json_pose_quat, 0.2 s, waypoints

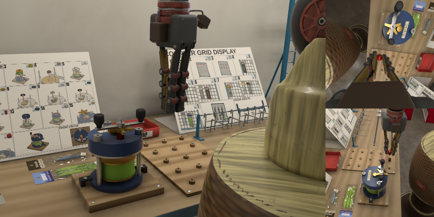R 318 -157 207, 1 -1 -100, 88 -48 1, 17. Camera 84 472 385, 36 -89 -28, -93 -38 2
{"arm": {"position": [0.318, -0.157, 0.207], "rotation": [0.005, 0.860, 0.511, 0.001], "gripper": 0.017}}

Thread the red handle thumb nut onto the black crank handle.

{"arm": {"position": [0.346, -0.137, 0.237], "rotation": [0.004, 0.704, 0.710, 0.002], "gripper": 0.010}}
